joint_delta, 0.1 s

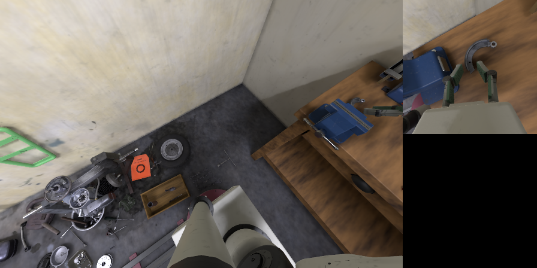R joints 2 40 127 37 82 -76, 787 123 943, 16 60 -79, 95 -31 -4, 36. Torso joints 271. Base. Camera 12 249 1423, 22 33 -92, 84 -54 0

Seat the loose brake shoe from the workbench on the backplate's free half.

R519534540566525420500
